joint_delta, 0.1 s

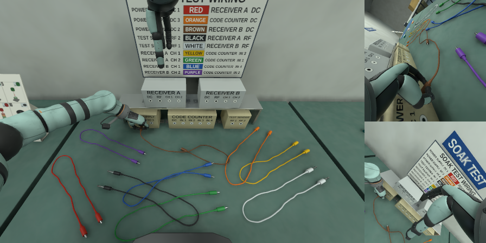R joints 145 39 -93 89 -106 94 -129, 467 42 432, 0 0 -100, 100 0 0, 81, tips 13 -10 103, 18 89 104, 3 90 105. L joints 74 55 -78 71 140 -59 -65, 580 193 38, 15 -1 -99, 1 100 -1, 1, tips 16 -28 91, 15 -47 92, 6 -38 52. Torso joints 230. Base. Head 0 39. Camera 154 1 553, 68 0 -73, 0 -100 0

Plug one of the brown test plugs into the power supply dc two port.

R500500500500500500500500 L502486504474503489494499t502480488i505519485m500500500 B500500500
